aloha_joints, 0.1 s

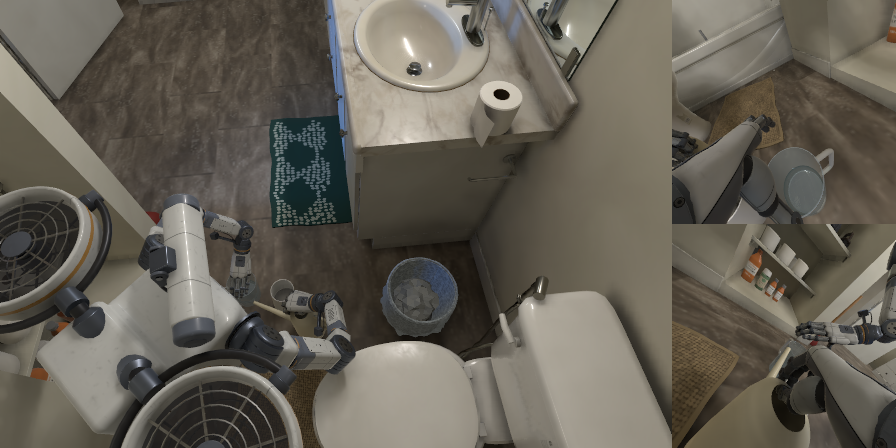R joints 30 27 -79 66 109 -54 -110, 246 -19 207, -12 23 -97, -45 86 26, 0, tips 16 48 122, 23 59 123, 5 59 122, -12 52 117, -27 62 109. L joints 41 47 -96 72 -80 67 64, 206 252 209, -17 19 -97, 75 67 0, 96, tips 15 36 107, 21 -130 107, 4 -130 108, -13 -131 104, -30 -123 86. Torso joints 147. Camera 33 -455 1645, 36 33 -87, 64 -77 -3
[0.710, 0.813, -1.679, 1.265, -1.393, 1.173, 1.120, 1.00, 0.015, 0.036, 0.107, 0.021, -0.130, 0.107, 0.004, -0.130, 0.108, -0.013, -0.131, 0.104, -0.030, -0.123, 0.086, 0.515, 0.470, -1.377, 1.150, 1.905, -0.936, -1.923, 0.00, 0.016, 0.048, 0.122, 0.023, 0.059, 0.123, 0.005, 0.059, 0.122, -0.012, 0.052, 0.117, -0.027, 0.062, 0.109, 0.147]

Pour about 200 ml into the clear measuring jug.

[0.706, 0.806, -1.678, 1.253, -1.392, 1.171, 1.115, 1.00, 0.015, 0.036, 0.107, 0.021, -0.130, 0.107, 0.004, -0.130, 0.108, -0.013, -0.131, 0.105, -0.031, -0.124, 0.084, 0.516, 0.468, -1.379, 1.146, 1.902, -0.935, -1.922, 0.00, 0.019, 0.072, 0.109, 0.020, 0.039, 0.113, 0.005, 0.051, 0.119, -0.011, 0.051, 0.117, -0.028, 0.063, 0.109, 0.148]
